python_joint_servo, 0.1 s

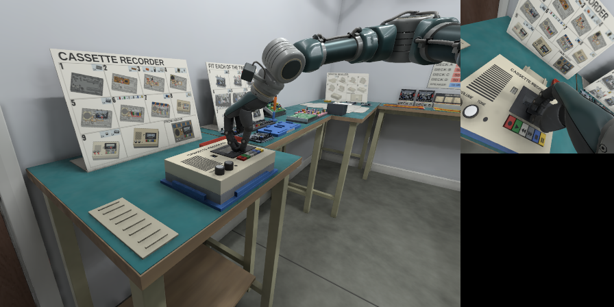R joints 110 54 -113 117 67 -62 67, 528 -147 79, -7 2 -100, 100 6 -7, 5, tips 14 36 125, 24 56 125, 6 56 125, -10 43 56, -22 42 51. Torso joints 555. Base. Camera 180 279 253, 62 -70 -34, -74 -67 3
arm.servo_j([1.923, 0.949, -1.981, 2.046, 1.173, -1.077, 1.176])
arm.gripper.move(0.005)
arm.move_thumb(0.014, 0.036, 0.125)
arm.move_index(0.024, 0.056, 0.125)
arm.move_middle(0.006, 0.056, 0.125)
arm.move_ring(-0.010, 0.043, 0.056)
arm.move_little(-0.022, 0.042, 0.051)
torso.move(0.555)
base.move(0.000, 0.000, 0.000)

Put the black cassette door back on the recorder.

arm.servo_j([1.912, 0.941, -2.011, 2.042, 1.152, -1.055, 1.191])
arm.gripper.move(0.000)
arm.move_thumb(0.016, 0.052, 0.120)
arm.move_index(0.023, 0.049, 0.123)
arm.move_middle(0.006, 0.051, 0.122)
arm.move_ring(-0.011, 0.042, 0.056)
base.move(0.000, 0.000, -0.001)
